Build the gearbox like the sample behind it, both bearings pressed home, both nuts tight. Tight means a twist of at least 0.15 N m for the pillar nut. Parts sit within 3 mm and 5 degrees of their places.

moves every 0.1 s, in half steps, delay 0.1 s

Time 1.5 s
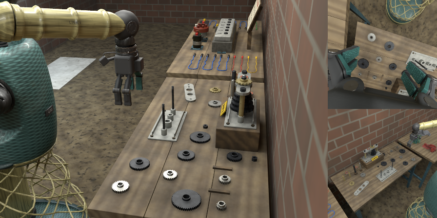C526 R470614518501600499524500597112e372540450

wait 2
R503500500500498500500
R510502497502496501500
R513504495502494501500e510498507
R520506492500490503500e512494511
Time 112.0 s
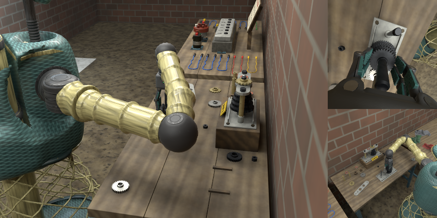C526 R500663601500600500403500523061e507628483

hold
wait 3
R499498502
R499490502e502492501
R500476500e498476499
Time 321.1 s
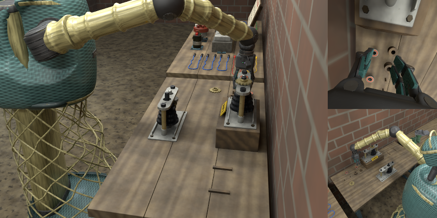C526 R591660644498600501406498533056e503555578

R524578505498486496500
R510556503500492497500
R503532500500496497500
R500514497
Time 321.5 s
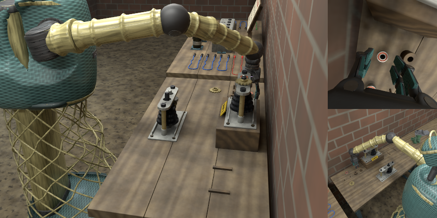C526 R598676646499600500403499524056e507569584

hold
hold
hold
R499504502
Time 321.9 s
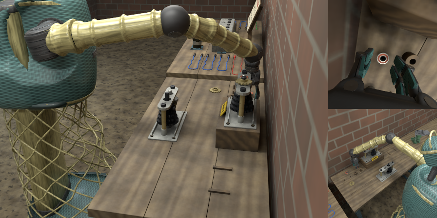C526 R598678646500600500403500523056e507570584

R498508503
R496514502
R497516500
R500514500
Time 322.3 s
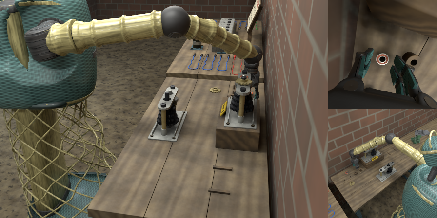C526 R597680646500600500403500523056e508571584

R502510501
hold
hold
R500498500500500500463
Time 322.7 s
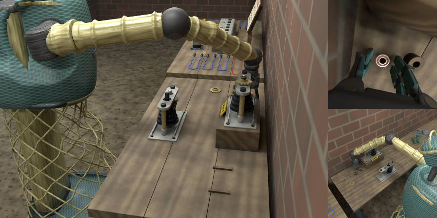C526 R597682646500600500403500523056e508572585

hold
hold
hold
hold
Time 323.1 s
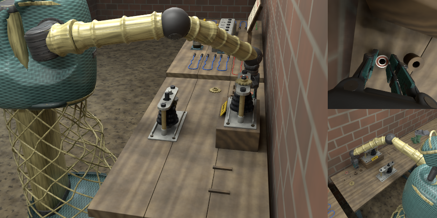C526 R597682646500600500403500523033e508572585

R497490500
R497474500
R486452500e491466481
R470436498e485448470
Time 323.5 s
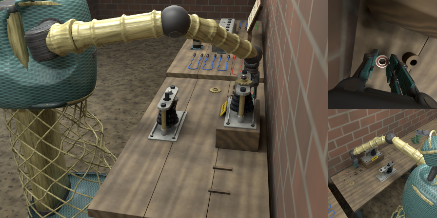C526 R597678646500600500403500523032e508570584

R446432496e476430458
R426434494
R413440492
R409448490
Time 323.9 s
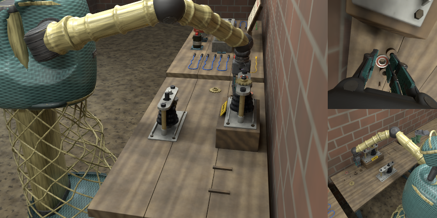C526 R584664645501600500403501523032e503555576

R406454485e461434448
R406460477e459442444
R405462472e455444446
R404464469e453446449
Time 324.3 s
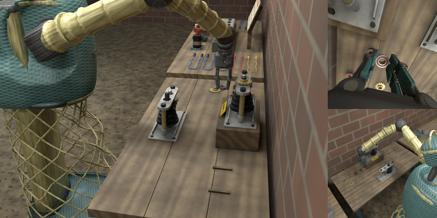C526 R563655641501600500403500523032e494539565

R405468467e451448448
R406470463e448452449
R408470460e445456446
R407472459e443460445
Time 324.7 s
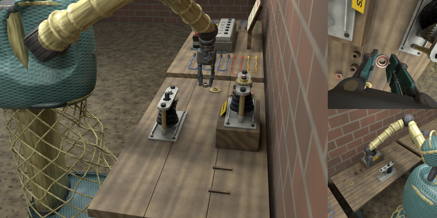C526 R542648633500600500403500523032e482527553

R407472459e441462446
R408474457e438464446
R406478456e437468448
R408480457e437474448
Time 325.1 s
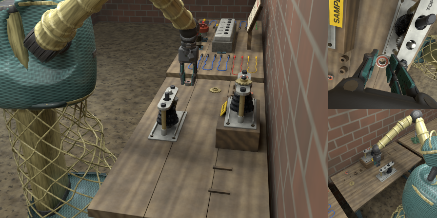C526 R522642623500600501403500523032e469518541

R419486462e443480452
R433494467e455488463
R458506480
R480514491
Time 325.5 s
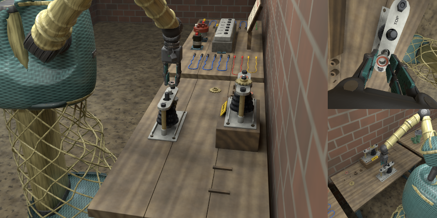C526 R506640616500600501403500523032e456514531

R494510498
hold
hold
hold
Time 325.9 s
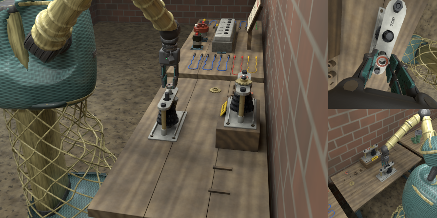C526 R504642615499600500403499523032e455514530

R500502500
R501504498
R501504498500498497500
R501506498
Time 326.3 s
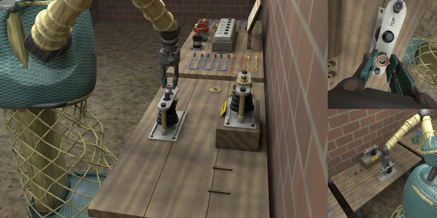C526 R504642615499600500403499523032e455514530

R500508500500500500500
R500508500
R500508500
R499508502
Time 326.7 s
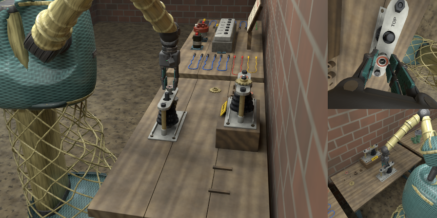C526 R504644614500600500403500523032e456514531

R499508502
R499508502
R499506502
R500506500
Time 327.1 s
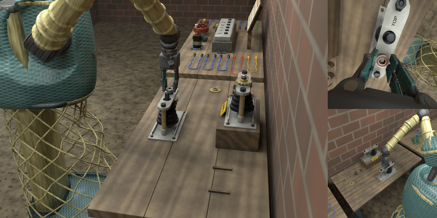C526 R504646614500600500403500523032e457515531

R500508500
R499508502
R499506502
R500506500
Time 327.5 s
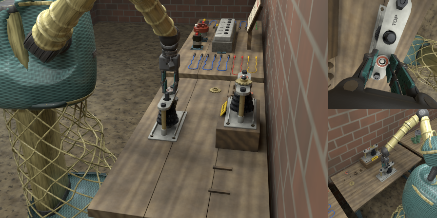C526 R504648614500600500403500523032e458515532

R500508500e505508496
R500508500e505508496
hold
hold
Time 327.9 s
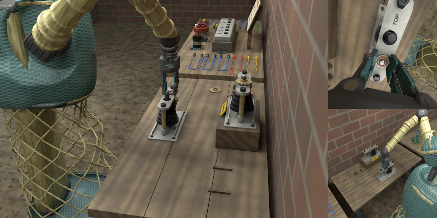C526 R504650614500600500403500523032e459516532

R499500502
hold
hold
hold
R500500500500500500510
